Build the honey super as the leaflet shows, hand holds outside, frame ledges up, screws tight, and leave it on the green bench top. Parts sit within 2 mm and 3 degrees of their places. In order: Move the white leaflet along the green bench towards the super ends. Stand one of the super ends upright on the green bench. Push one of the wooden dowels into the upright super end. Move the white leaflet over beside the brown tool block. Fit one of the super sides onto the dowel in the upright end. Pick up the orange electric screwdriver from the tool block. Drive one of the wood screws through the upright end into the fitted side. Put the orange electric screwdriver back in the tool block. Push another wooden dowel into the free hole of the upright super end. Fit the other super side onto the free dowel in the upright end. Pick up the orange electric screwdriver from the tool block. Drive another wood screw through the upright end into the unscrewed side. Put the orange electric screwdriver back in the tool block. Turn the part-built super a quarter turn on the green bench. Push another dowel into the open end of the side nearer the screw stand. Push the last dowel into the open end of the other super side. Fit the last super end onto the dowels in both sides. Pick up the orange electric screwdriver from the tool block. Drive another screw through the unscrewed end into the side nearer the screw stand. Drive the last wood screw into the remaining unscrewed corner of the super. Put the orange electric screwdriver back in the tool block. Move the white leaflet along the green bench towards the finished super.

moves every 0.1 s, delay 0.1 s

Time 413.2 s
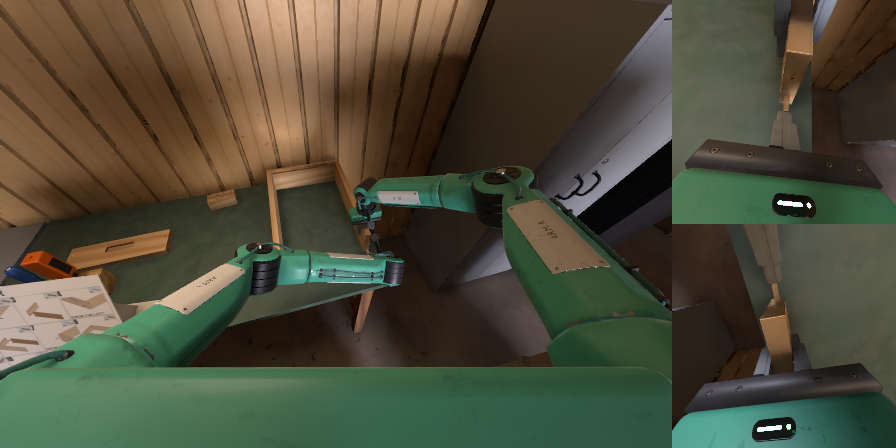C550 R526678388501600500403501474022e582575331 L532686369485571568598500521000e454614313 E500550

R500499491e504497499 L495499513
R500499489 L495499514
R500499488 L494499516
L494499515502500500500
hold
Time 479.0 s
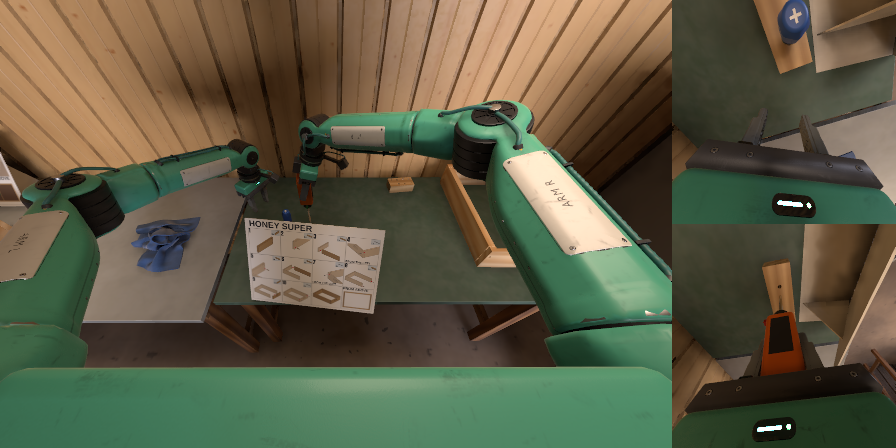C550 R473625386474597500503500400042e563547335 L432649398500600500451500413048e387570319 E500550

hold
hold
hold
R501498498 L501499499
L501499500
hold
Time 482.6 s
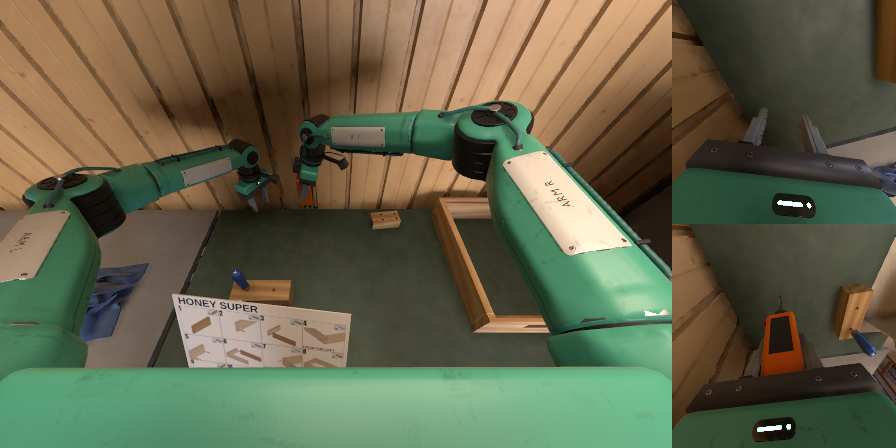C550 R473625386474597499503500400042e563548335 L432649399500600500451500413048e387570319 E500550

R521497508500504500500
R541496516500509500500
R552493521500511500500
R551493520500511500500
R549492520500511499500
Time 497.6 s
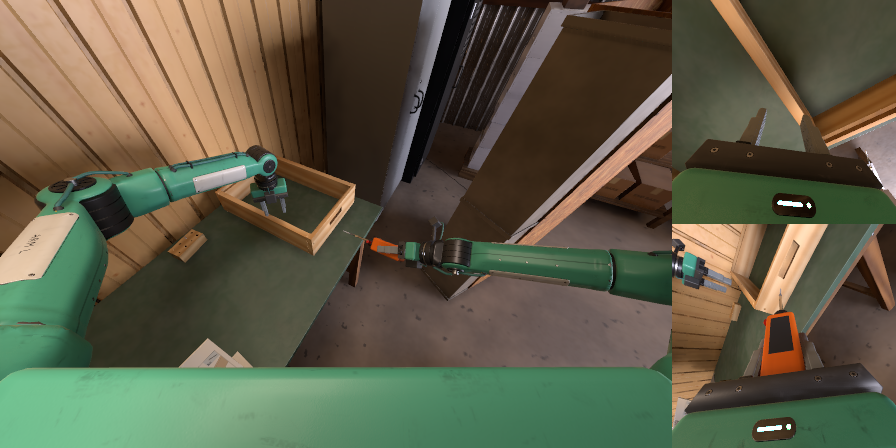C550 R536653349426552543567563539042e647580283 L446650391500600499594500535051e388573320 E500550

R498515490517492497500 L504500496501481500500
R497516490517492497500 L503501496501481500500
R496515491517491497500 L503502497500481500500
R496515492517492497500e495522490 L503502497500481500500e505501502
R495515493517493497500 L503501497500481500500
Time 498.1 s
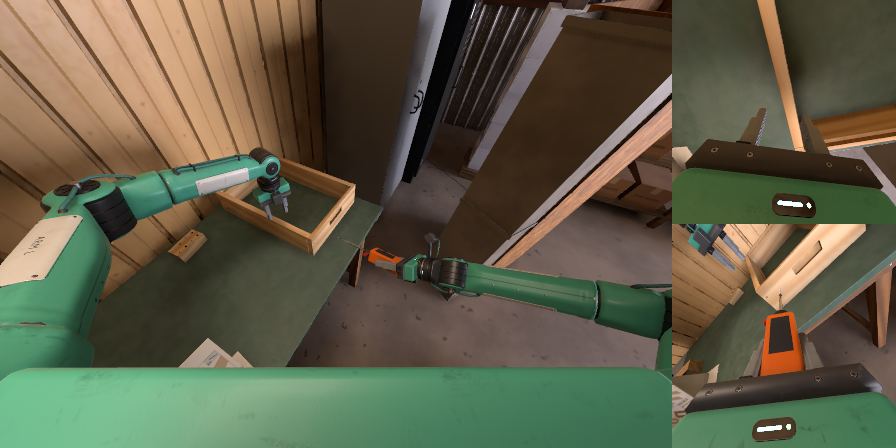C550 R535662345422543545562544566042e646594274 L449651390500600500576500566051e389574320 E500550

R494516493519493496500 L503501497500481500500
R494515493519493496500 L502503497500482500500
R494514495518493496500e492515499 L502507497501482500500
R492515496518493496500e490514503 L501519498501487500500
R491515498517494496500e488517502 L500529498500494500500
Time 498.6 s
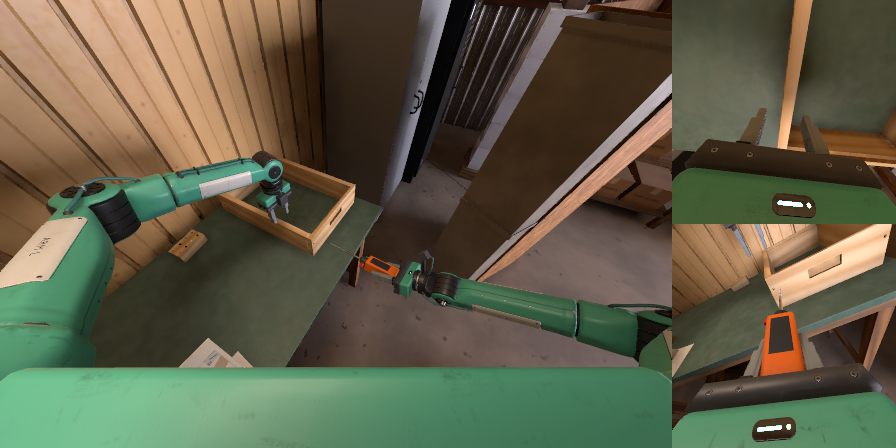C550 R532670343419533548555517582042e643603271 L450654389500600500552500585051e389576320 E500550

R485516502513496497500e484520505 L500522498
R481517506509498498500e481519512
R484511506505499499500 L499499499
R491505504
R496500501
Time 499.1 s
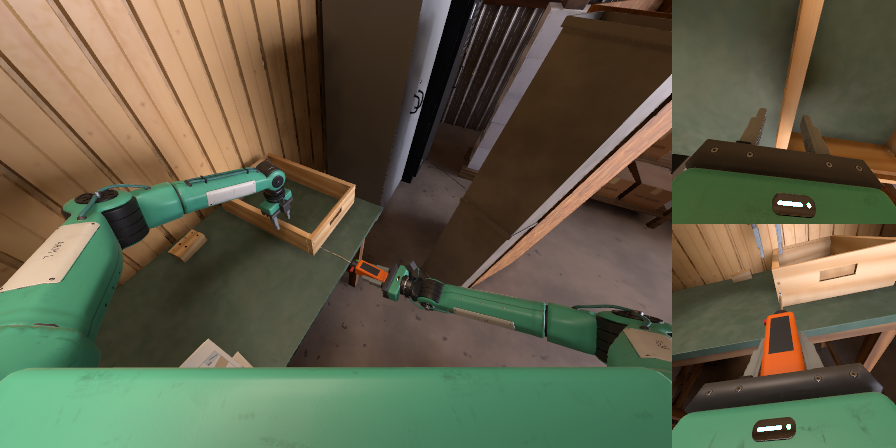C550 R525678345417528548551500586042e636612273 L450661389500600500550500587051e392580320 E500550

hold
hold
hold
hold
hold
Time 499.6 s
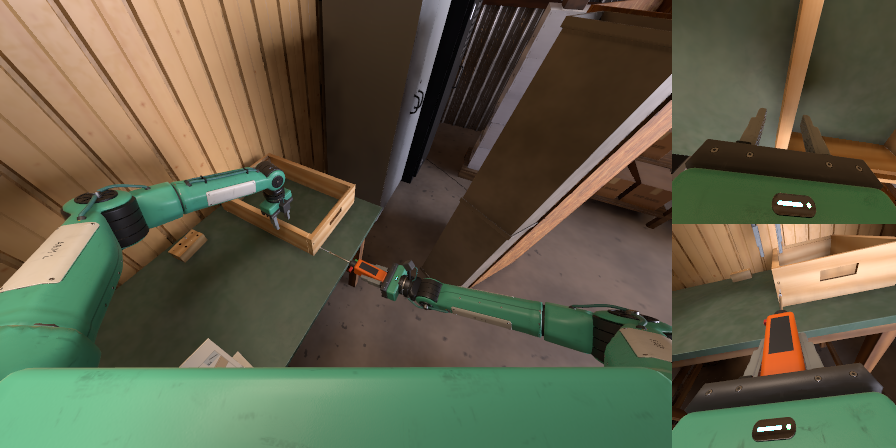C550 R524678345417528548551500586042e635612274 L450661389500600500550500586051e391580320 E500550

hold
L499499499
hold
hold
hold
L501510502500499500500
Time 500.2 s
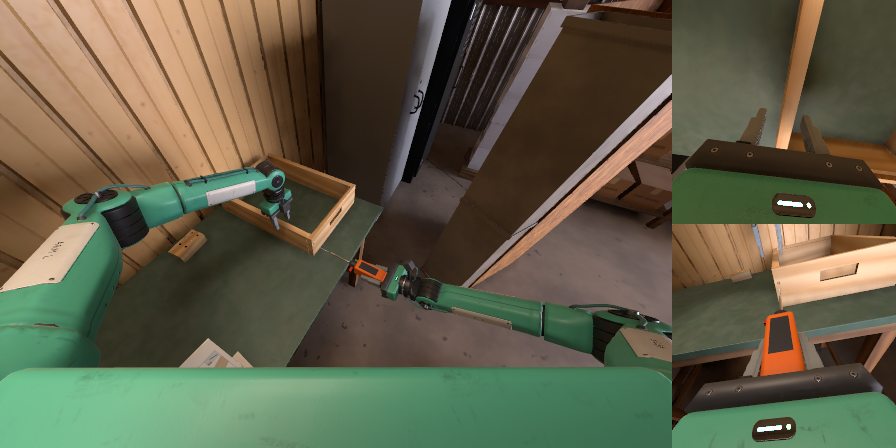C550 R524678345417528548551500586042e635612274 L450661389500600500550500586051e391580320 E500550

L503522505
L503529504
L502529501e514514502
L500529499e513513501
L500526498
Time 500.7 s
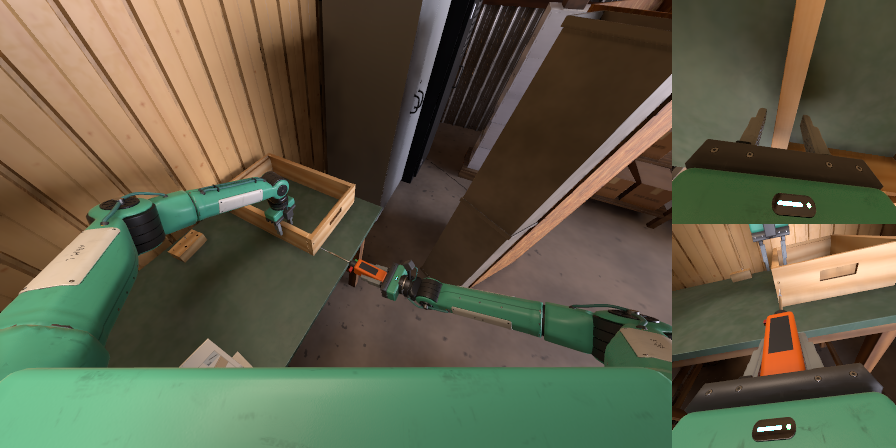C550 R524678345417528548551500586042e635612274 L451675391500600499550501587051e398587321 E500550

L499516498
hold
hold
L499499499500500500460
L499499499500500500460
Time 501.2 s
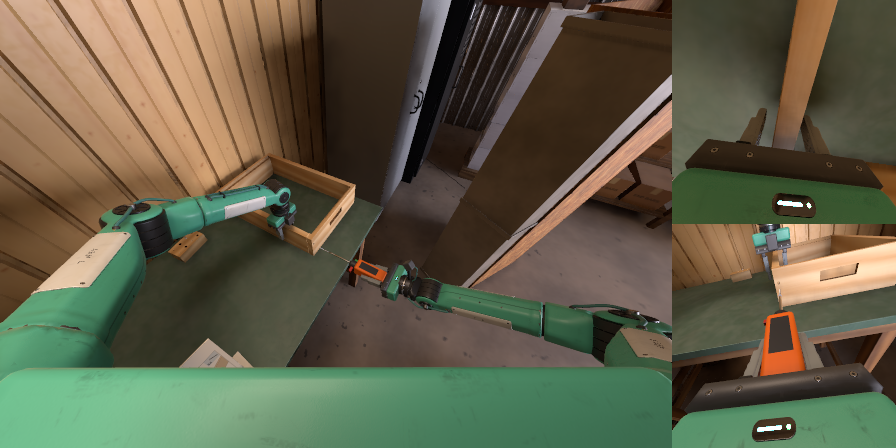C550 R524678345417528548551500586042e635612274 L451680391500600499549501587051e399589321 E500550

L500499499500500500460
hold
hold
L499499499501500500462
hold
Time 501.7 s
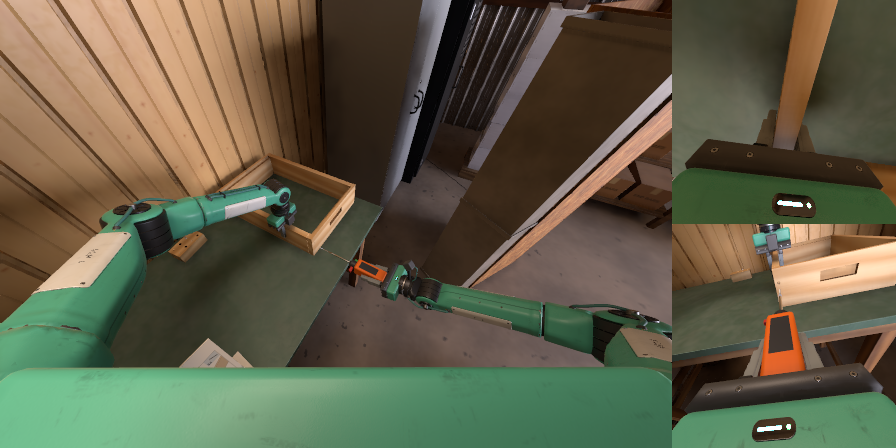C550 R524678346417528548551500586042e635612274 L451680391501600501549499587022e399589321 E500550

L499499498498500501500
hold
hold
hold
hold
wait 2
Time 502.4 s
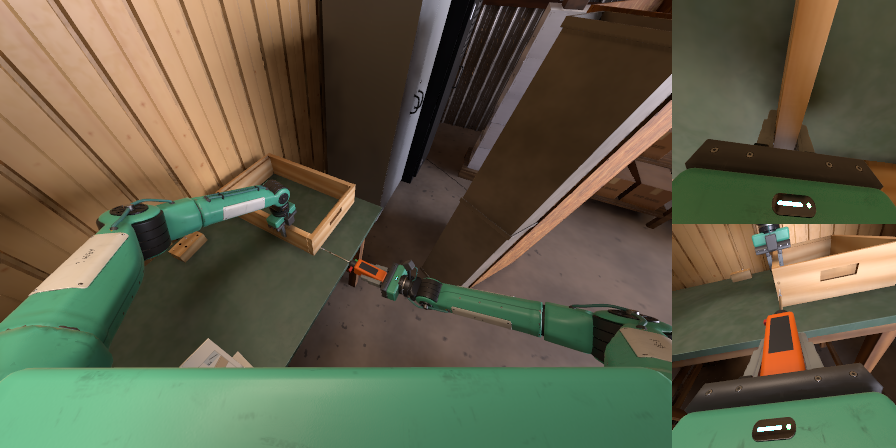C550 R524678346417528548551500586042e635612274 L451680391501600502549498587022e398589320 E500550

R494496503501500501500
R488493506
R486493506501499501500
R489496504
R492498503
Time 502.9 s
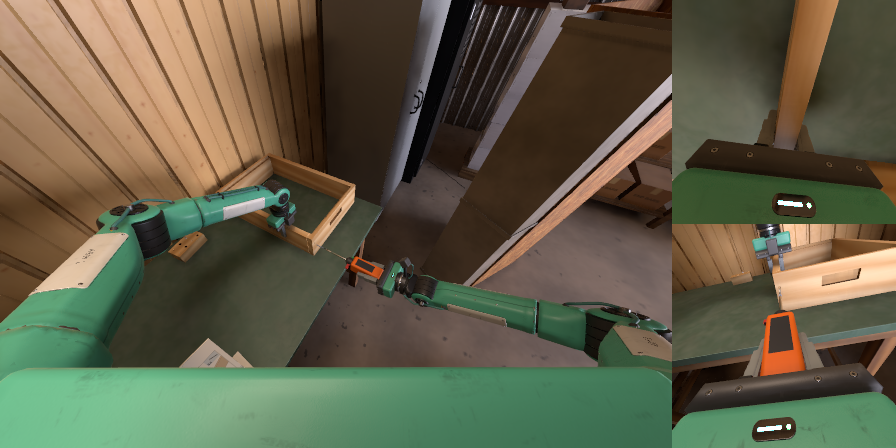C550 R520677348416527548550500587042e632614277 L451680391501600501549498587022e398589320 E500550

R493498503
R492499504
R491500504
R491499504
R491498504
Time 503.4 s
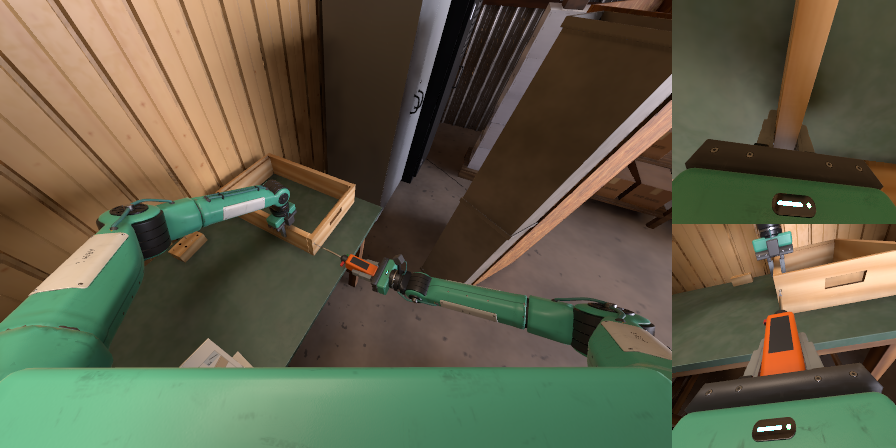C550 R517677350416527548550500587042e629615279 L451680391501600501549498587022e398589320 E500550

R494498502
hold
L499499498
hold
hold
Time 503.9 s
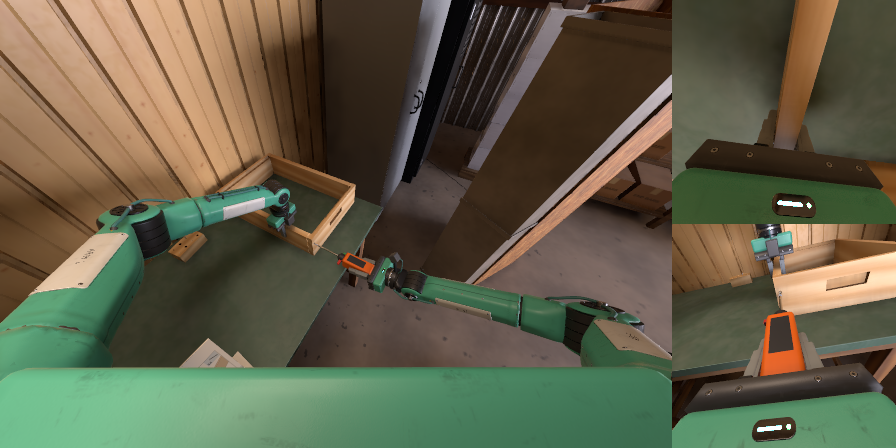C550 R514677352417527548550500587042e628616280 L451680391501600501549498587022e398589320 E500550

R497498500 L501499497
R495498502 L502499496
R493498503 L504499495
R491498504 L506499494
R489497503 L507499494
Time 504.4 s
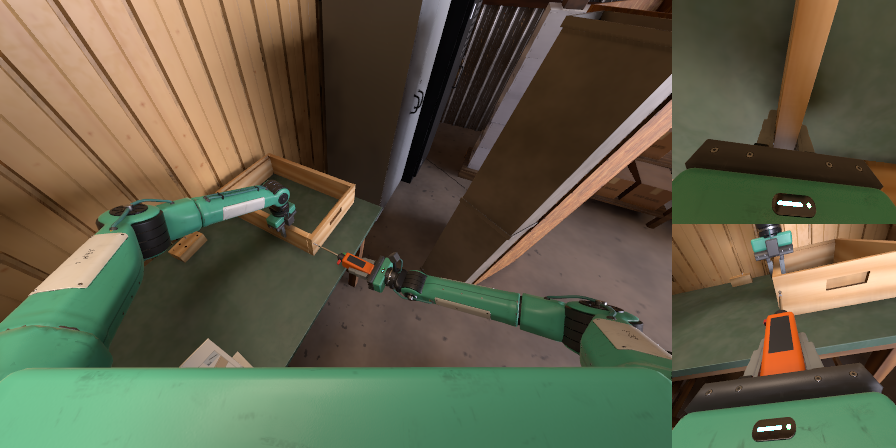C550 R514677352416527548550500587042e627616280 L451680391501600501549498587022e398589320 E500550

R489496504
R489496504 L508499493
R488497505
R488497505 L509499493
R487497505
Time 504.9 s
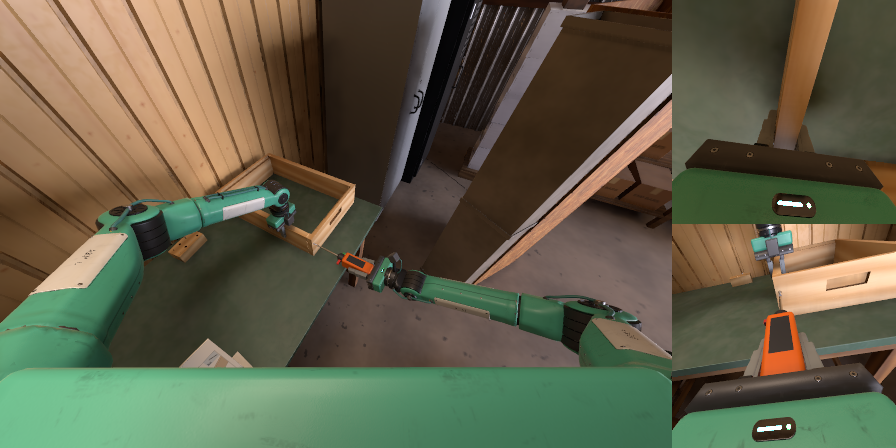C550 R514677352416526548550500587042e627616280 L451680391501600502549498587022e398589320 E500550

R487497505 L510499492
R487497506
R487497506
hold
R487497505
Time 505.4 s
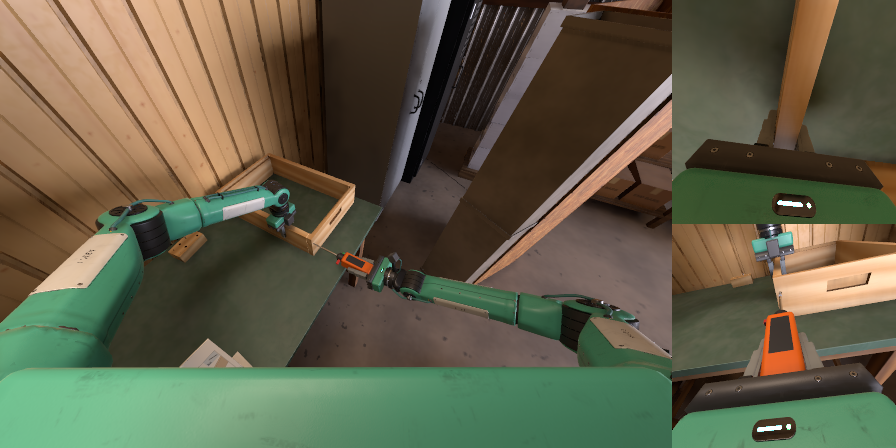C550 R513677352416526548549499587042e627616281 L451680391501600502549498587022e398589320 E500550

R487497505
hold
hold
R488497505
R488497505
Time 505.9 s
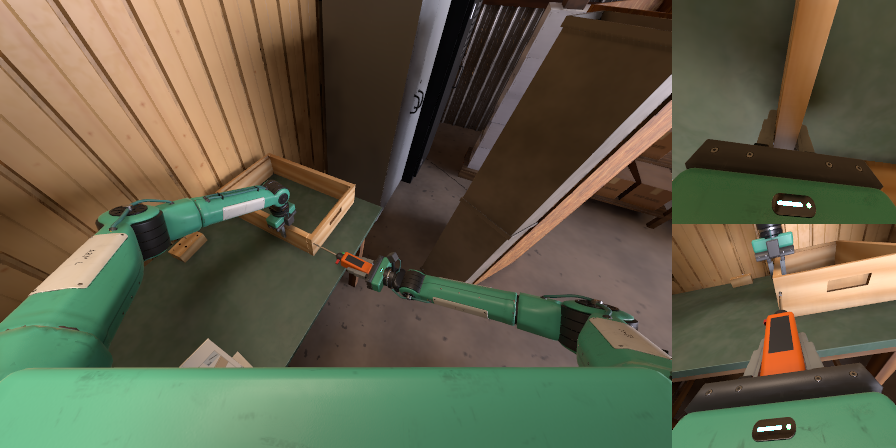C550 R513677352416526548549499587042e626617281 L451680391501600502549498587022e398589320 E500550

R488497505
R488497505
R488497505
R488497505
hold
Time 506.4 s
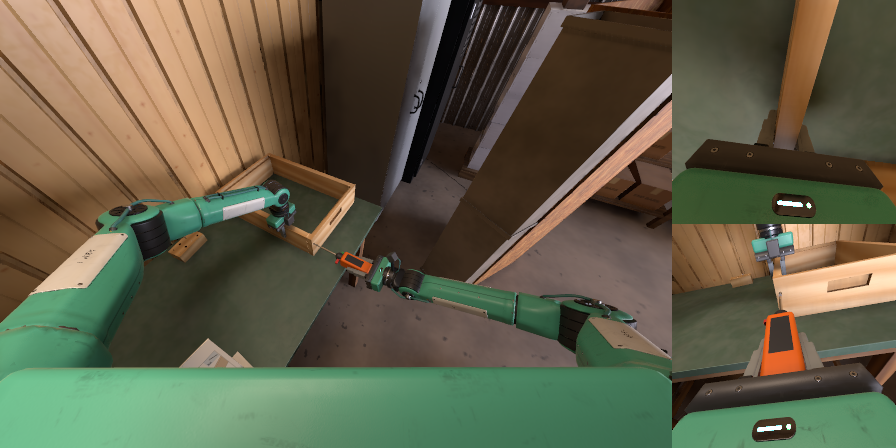C550 R512677353416526548549499587042e626617281 L451680391501600502549498587022e398589320 E500550

R488497505
hold
hold
hold
hold
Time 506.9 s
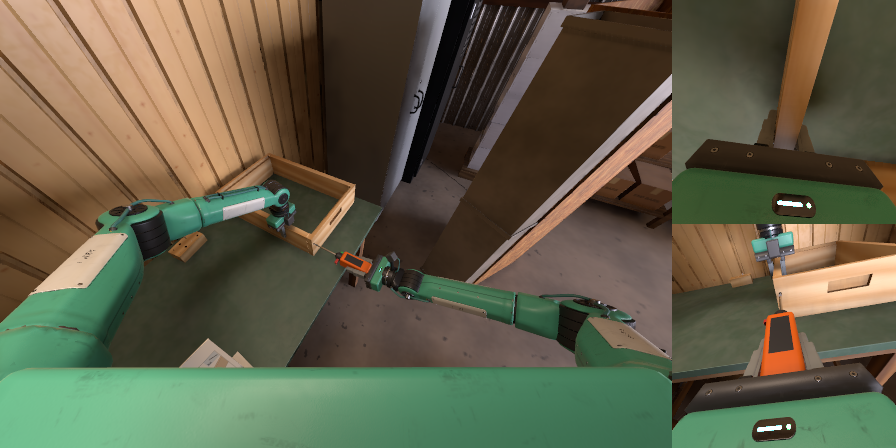C550 R512677353416526548549499587042e626617281 L451680391501600502549498587022e398589320 E500550

R489497505
hold
R489497504
R489497504
hold
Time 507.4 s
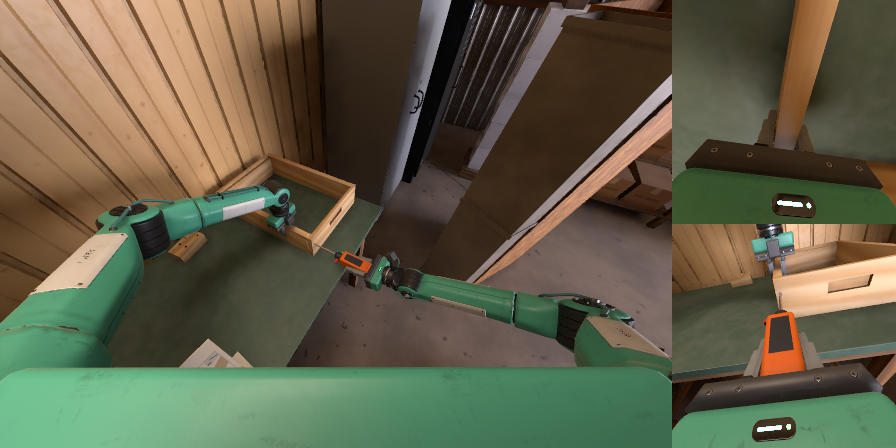C550 R512677353416526548549499587042e626617281 L451680391501600502549498587022e398589320 E500550

R489497504 L511499492
hold
R489497504
hold
hold
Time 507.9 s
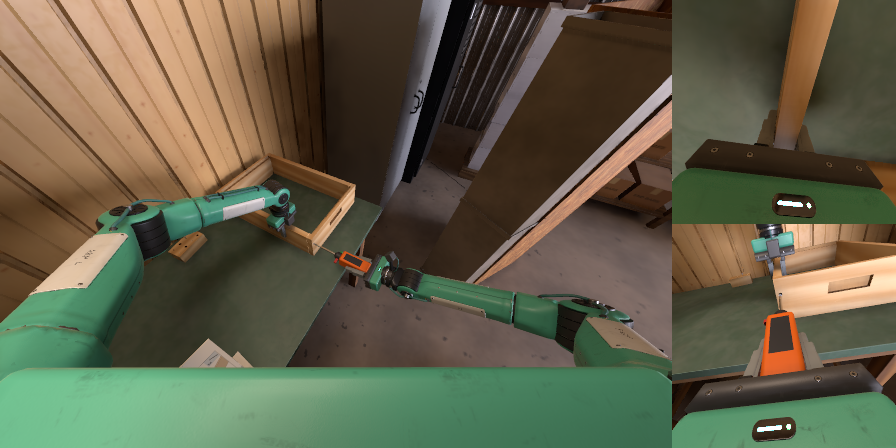C550 R511677353416526548549499587042e626617281 L451680391501600502549498587022e398589320 E500550

R489498504
hold
hold
R490497504
R490497504
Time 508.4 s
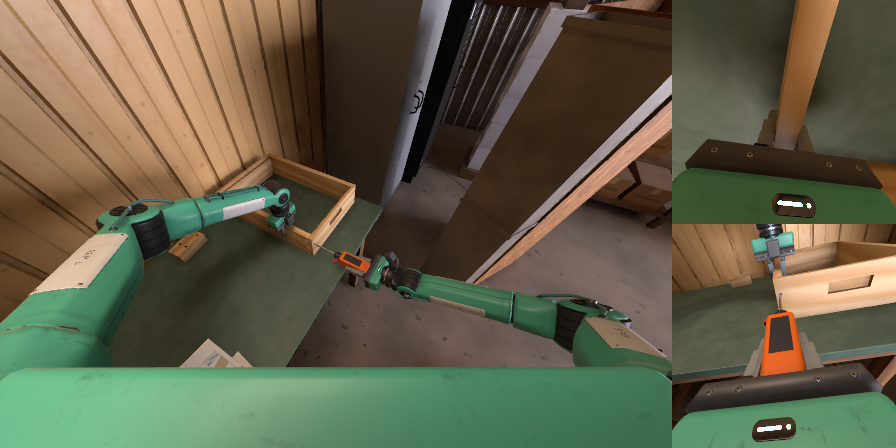C550 R511677353416526548549498587042e625618281 L451680391501600502549498587022e398589320 E500550

R489497504
hold
hold
hold
R489497504
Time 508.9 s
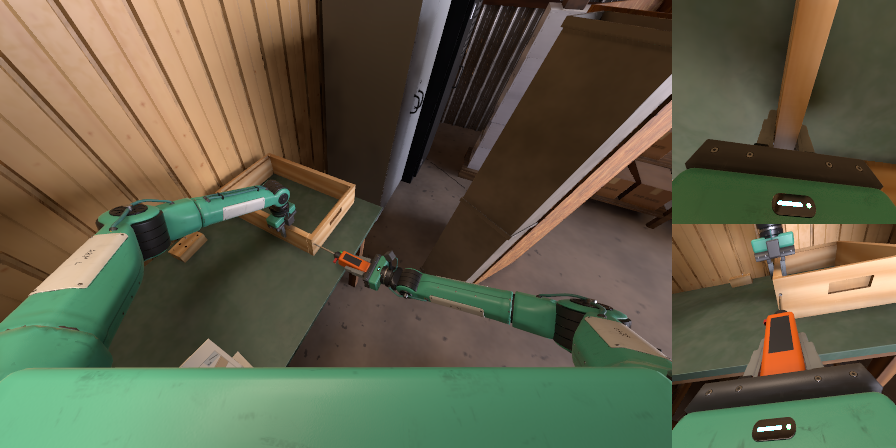C550 R511677354416526548549498587042e625618282 L451680391501600502549498587022e398589320 E500550

hold
hold
R489498504
hold
R489497504
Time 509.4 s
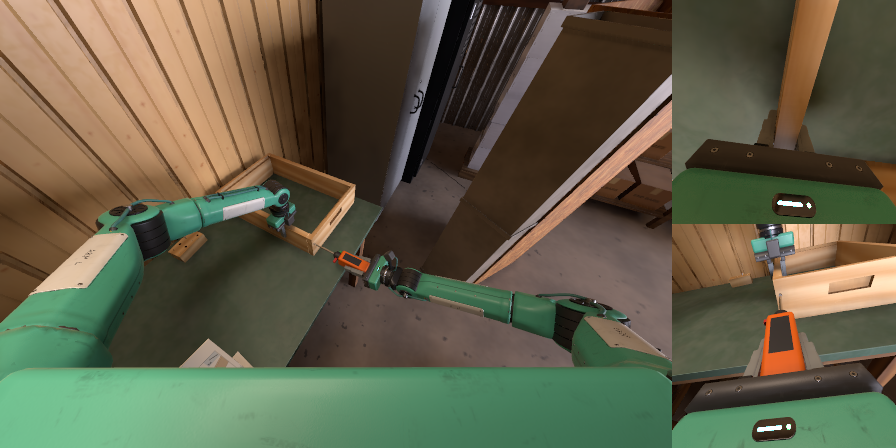C550 R511677354416526548549498587042e625618282 L451680391501600502549498587022e398589320 E500550

hold
R489497504
hold
hold
R489497504
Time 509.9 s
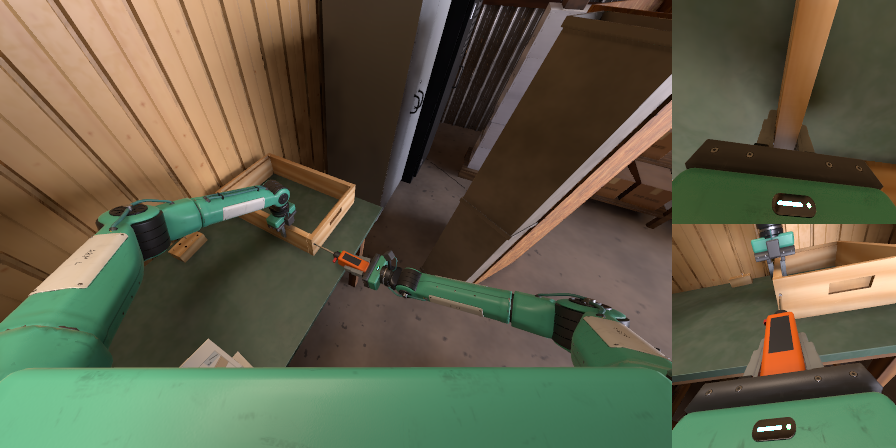C550 R510677354416526548549498587042e625618282 L451680391501600502549498587022e398589320 E500550

hold
hold
hold
hold
hold
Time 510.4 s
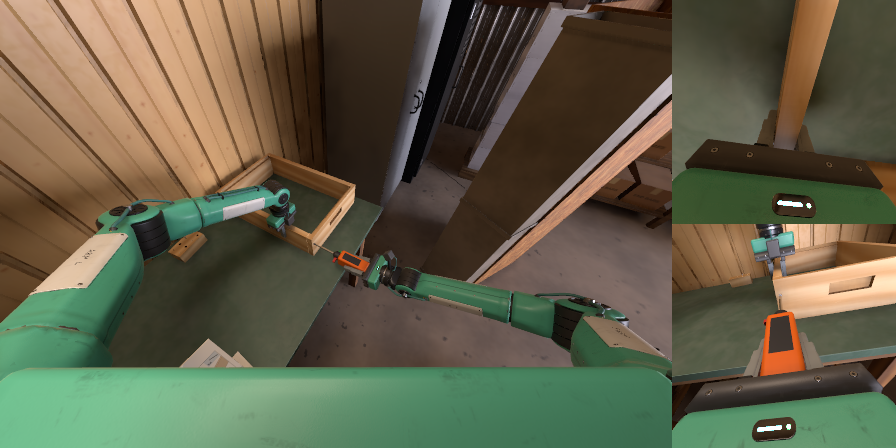C550 R510677354416526548549498587042e625618282 L451680391501600502549498587022e398589320 E500550

hold
hold
hold
hold
hold
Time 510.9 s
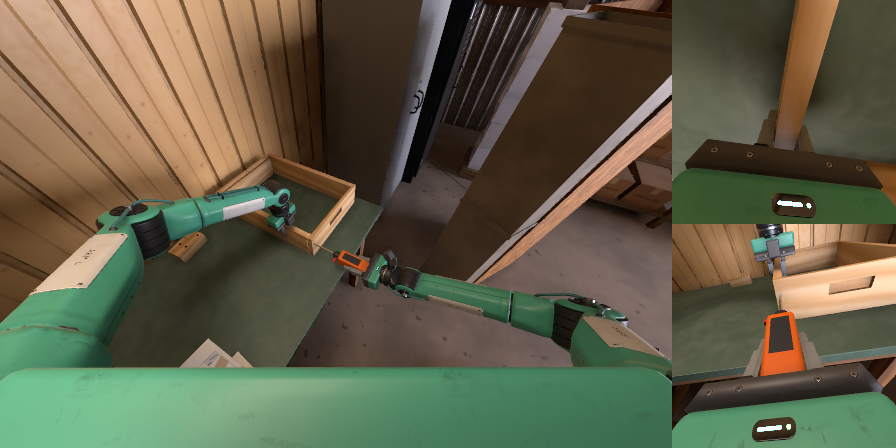C550 R510677354416526548549498587042e625618282 L451680391501600502549498587022e398589320 E500550

hold
R490498504
hold
hold
R489497504
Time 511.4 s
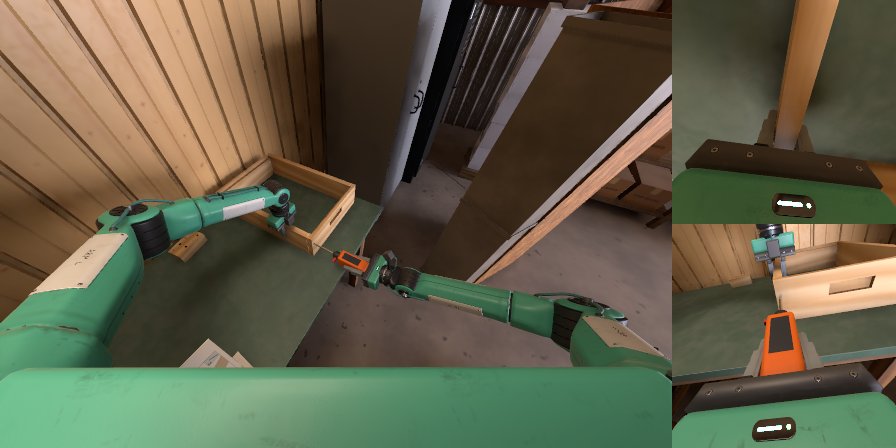C550 R510677354416526548549498587042e624618282 L451680391501600502549498587022e398589320 E500550

hold
hold
R489497504 L512499491
hold
R488497505
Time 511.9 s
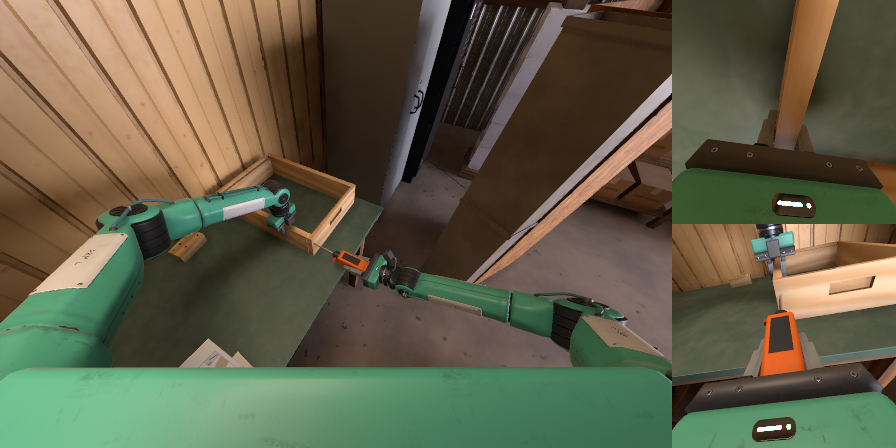C550 R510677354416526548549498587042e624618282 L451680390501600502549498587022e398589320 E500550

hold
hold
R488497505
hold
R487497505
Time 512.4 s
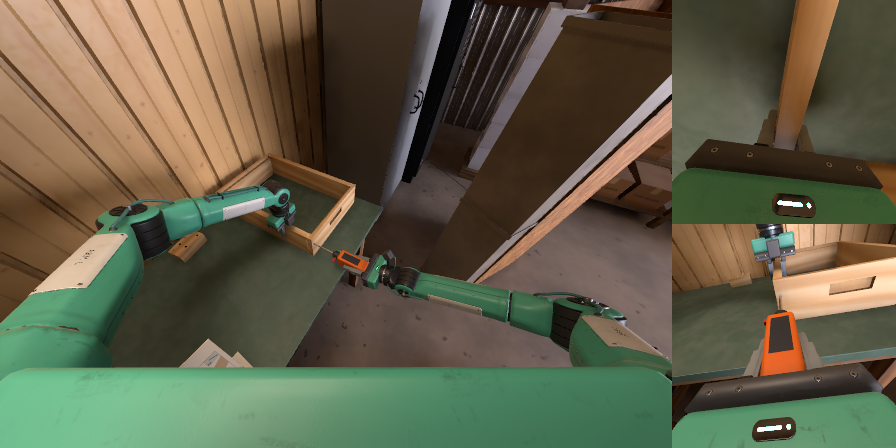C550 R510677354416526548549498587042e624618282 L451680390501600502549498587022e398589320 E500550

hold
R487497505
L513499491
R487497505
hold
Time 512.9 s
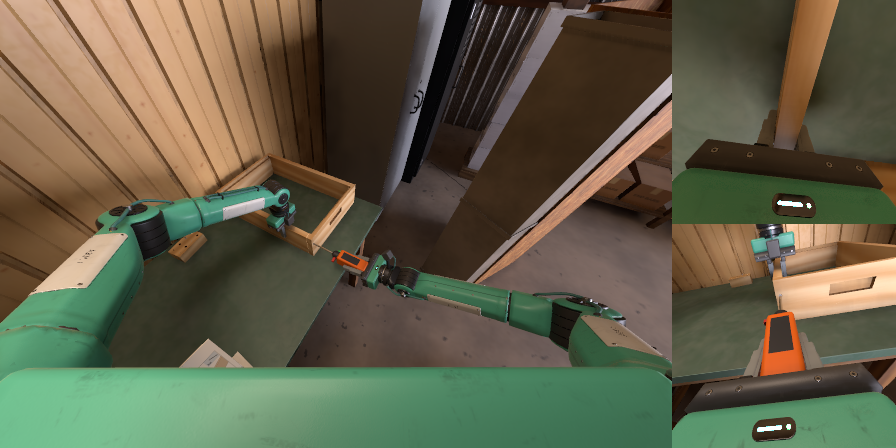C550 R509677354416526548549498587042e624618282 L451680391501600502549498587022e398589320 E500550

R487497505
R486497506
hold
hold
R485497506
hold
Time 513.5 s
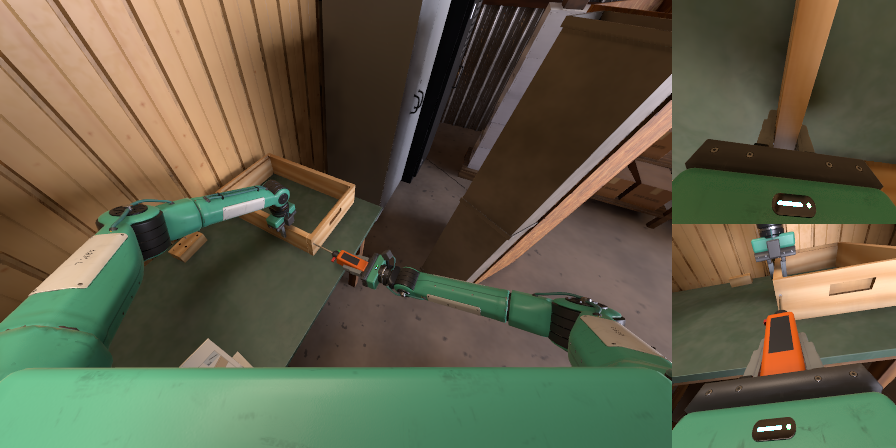C550 R509677355416526548549497587042e623618283 L451680391501600502549498587022e398590320 E500550

hold
R484497507 L514499490
hold
hold
hold
R484497507
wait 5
R483497507
hold
L515499490
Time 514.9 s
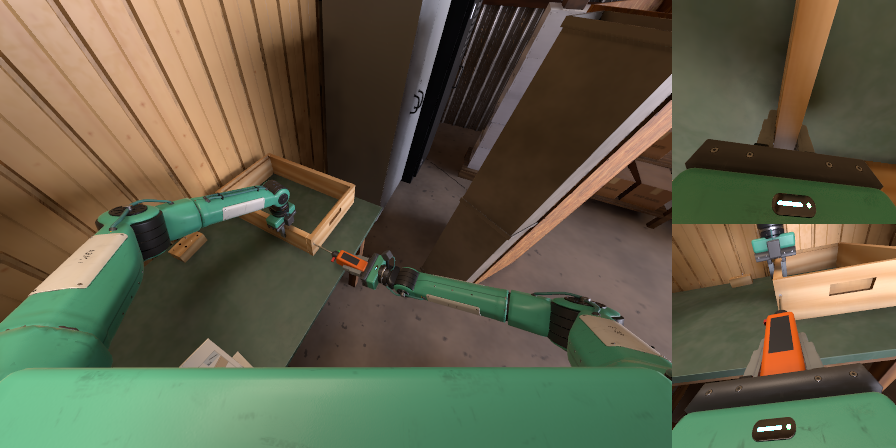C550 R509677355416525548549497587042e623619283 L451680391500600502549498587022e398590320 E500550

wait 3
R487496506 L513499492
R490496504 L511499493
R493497502 L508499494
R496498500 L506499496
R500498499 L503499497
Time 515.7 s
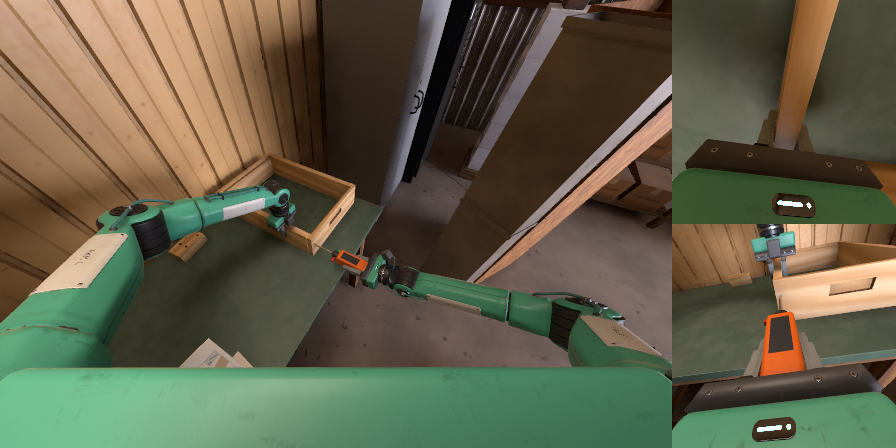C550 R509677354416526548549498587042e624618282 L451680391500600502550498587022e398590320 E500550

R504498497 L501499498
R514498491 L500499498
R522498486
R518499489
R507499495
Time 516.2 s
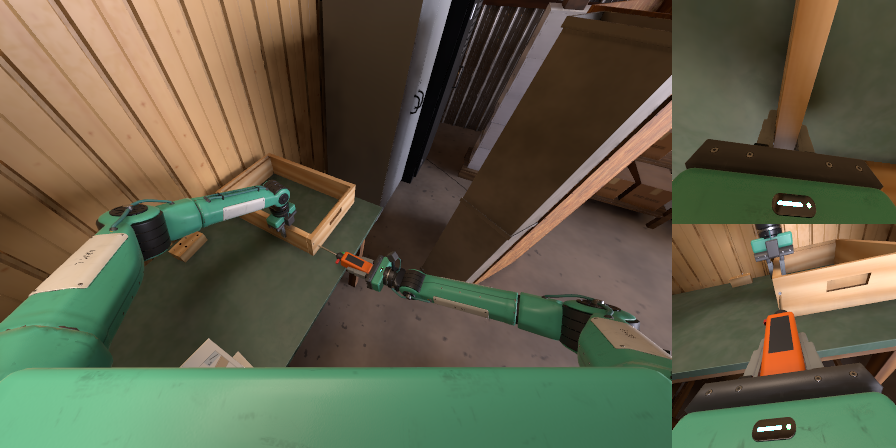C550 R516677351417527548550500587042e629615279 L451680391501600502550498587022e398590320 E500550

L500499499
hold
hold
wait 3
R499499500
hold
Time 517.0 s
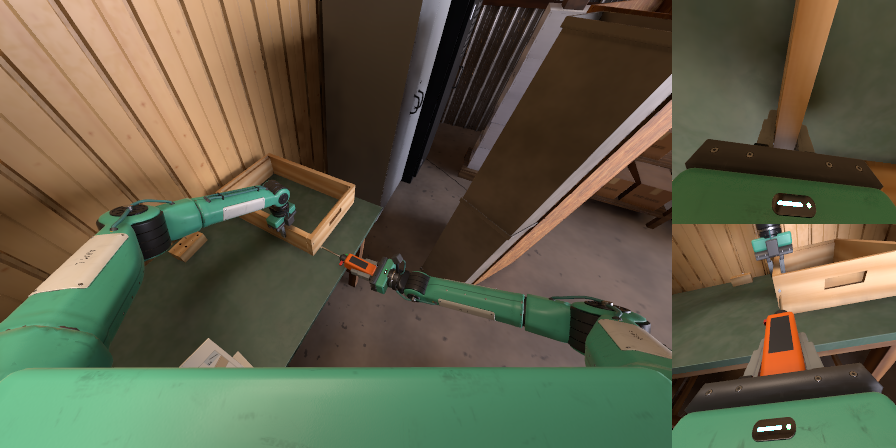C550 R516677351416527548550500587042e629615280 L451680391501600502550498587022e398590320 E500550

hold
hold
R506486495 L500499499498500501526
R512472492
R511461493
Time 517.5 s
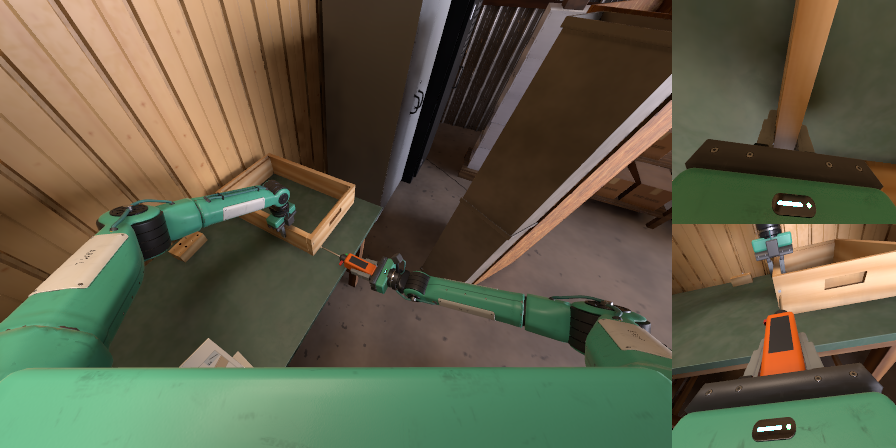C550 R517675350416527548550500587042e630614279 L451680391501600502550498587028e398590320 E500550

R505455495 L500496498
R500451498 L500485498
R497455499 L499473499
R497471499 L499467499e493482503
R498488499 L499466499
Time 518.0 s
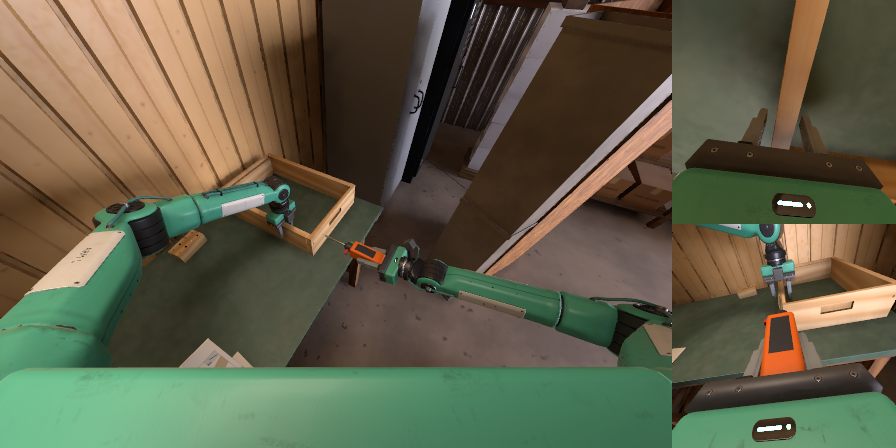C550 R519652349417527548550500587042e639606274 L451673391500600500550500587048e396585321 E500550

L500464499
L500463499
L499459499
L500458499e495479503
L500473499
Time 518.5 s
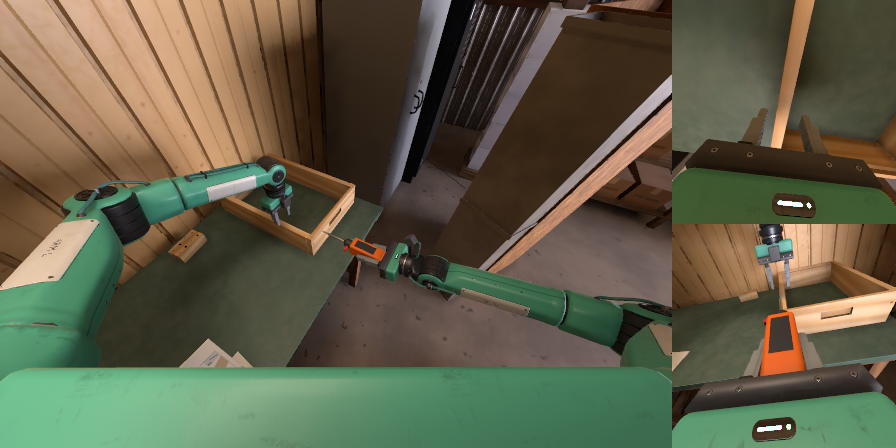C550 R519651349416527548550500587042e639606274 L451655390500600500550500587048e392578321 E500550

L500490499
hold
hold
hold
hold
